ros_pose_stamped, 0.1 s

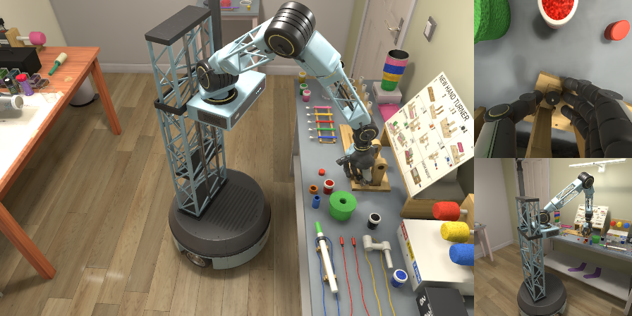R 700 10 50, 12 12 -99, -68 73 1, 37, tips 0 -31 176, 30 29 178, 0 29 179, -30 28 178. Base. Camera 743 -1064 1132, -35 62 -70, 88 47 -3
pose: {position: {x: 0.6995, y: 0.0096, z: 0.0500}, orientation: {x: -0.366, y: 0.927, z: 0.034, w: 0.077}}
gripper: {position: 0.0370}
thumb: {thumb_x: 0.0000, thumb_y: -0.0310, thumb_z: 0.1758}
index: {index_x: 0.0303, index_y: 0.0286, index_z: 0.1778}
middle: {middle_x: 0.0000, middle_y: 0.0292, middle_z: 0.1786}
ring: {ring_x: -0.0303, ring_y: 0.0276, ring_z: 0.1776}
base: {forward: 0.0000, left: 0.0000, turn_left: 0.000}

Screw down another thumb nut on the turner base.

pose: {position: {x: 0.7011, y: 0.0095, z: 0.0498}, orientation: {x: -0.526, y: 0.847, z: 0.047, w: 0.070}}
thumb: {thumb_x: 0.0000, thumb_y: -0.0308, thumb_z: 0.1758}
index: {index_x: 0.0303, index_y: 0.0288, index_z: 0.1775}
middle: {middle_x: 0.0000, middle_y: 0.0291, middle_z: 0.1786}
ring: {ring_x: -0.0303, ring_y: 0.0272, ring_z: 0.1778}
